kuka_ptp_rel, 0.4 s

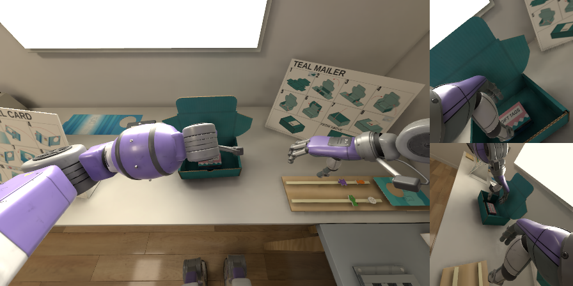R joints 89 101 -87 132 96 -37 -27, 331 -293 939, 0 0 -100, 65 76 0, 68, tips 15 5 125, 21 88 125, 4 88 125, -12 89 122. L joints 78 25 -79 121 22 -97 80, 431 -11 897, 0 0 -100, -100 6 0, 62, tips 15 -8 124, 21 -85 125, 4 -85 125, -12 -86 122. Torso joints 452. Base. Camera 151 -6 1328, 59 -4 -80, -7 -100 0

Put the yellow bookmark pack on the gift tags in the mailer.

R: PTP_REL {A1 0.01, A2 0.05, A3 -0.06, A4 -0.18, A5 0.33, A6 0.04, A7 -0.40}
R: GRIP(68.7)
L: PTP_REL {A1 0.03, A2 22.62, A3 1.98, A4 13.86, A5 7.24, A6 15.81, A7 -13.42}
L: GRIP(62.3)
